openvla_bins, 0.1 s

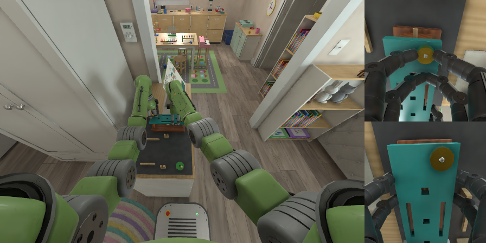R -41 -18 838, 1 62 78, -3 78 -62, 73, tips 18 -45 147, 18 44 146, -18 45 146, -18 -45 146. L -188 -46 839, 8 62 78, -1 -78 62, 16, tips 19 16 145, 18 -16 146, -18 -3 146, -18 6 145. Base. Camera 750, -1 -62 -79

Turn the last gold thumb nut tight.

133 129 127 128 128 128 118 128 128 128 128 128 128 128 128 128 128 128 128 128 128 128 128 128 128 3 128 128 128 128 128 128 128 128 128 128 128 128 128 128 128
